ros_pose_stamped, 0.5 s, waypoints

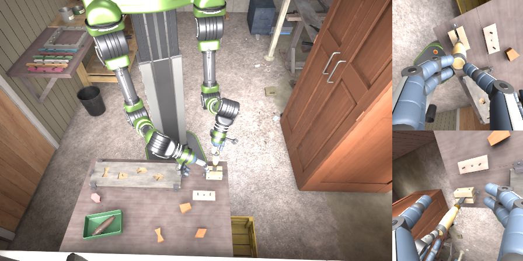R 578 -6 248, 20 36 -91, -47 -78 -41, 83, tips 0 -51 146, 12 50 147, -12 49 147. L 510 120 260, -3 2 -100, 67 -74 -3, 14, tips 0 17 146, 12 -14 146, -12 -14 146. Base. Camera 1036 -165 1150, -59 20 -78, 32 95 0
right_pose: {position: {x: 0.5781, y: -0.0064, z: 0.2478}, orientation: {x: -0.943, y: 0.259, z: -0.051, w: 0.202}}
right_gripper: {position: 0.0834}
right_thumb: {thumb_x: 0.0000, thumb_y: -0.0509, thumb_z: 0.1457}
right_index: {index_x: 0.0115, index_y: 0.0497, index_z: 0.1467}
right_middle: {middle_x: -0.0115, middle_y: 0.0495, middle_z: 0.1471}
left_pose: {position: {x: 0.5103, y: 0.1202, z: 0.2598}, orientation: {x: -0.933, y: -0.358, z: 0.007, w: 0.016}}
left_gripper: {position: 0.0143}
left_thumb: {thumb_x: 0.0000, thumb_y: 0.0170, thumb_z: 0.1459}
left_index: {index_x: 0.0115, index_y: -0.0142, index_z: 0.1463}
left_middle: {middle_x: -0.0115, middle_y: -0.0145, middle_z: 0.1463}
base: {forward: 0.0000, left: 0.0000, turn_left: 0.000}

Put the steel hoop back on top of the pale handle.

right_pose: {position: {x: 0.5762, y: -0.0064, z: 0.2487}, orientation: {x: -0.943, y: 0.259, z: -0.051, w: 0.202}}
right_gripper: {position: 0.0832}
right_index: {index_x: 0.0115, index_y: 0.0500, index_z: 0.1467}
right_middle: {middle_x: -0.0115, middle_y: 0.0497, middle_z: 0.1470}
left_pose: {position: {x: 0.4930, y: 0.1581, z: 0.2967}, orientation: {x: -0.928, y: -0.352, z: -0.056, w: -0.110}}
left_gripper: {position: 0.0880}
left_thumb: {thumb_x: 0.0000, thumb_y: 0.0568, thumb_z: 0.1455}
left_index: {index_x: 0.0115, index_y: -0.0562, index_z: 0.1465}
left_middle: {middle_x: -0.0115, middle_y: -0.0564, middle_z: 0.1465}
base: {forward: -0.0002, left: 0.0001, turn_left: 0.000}
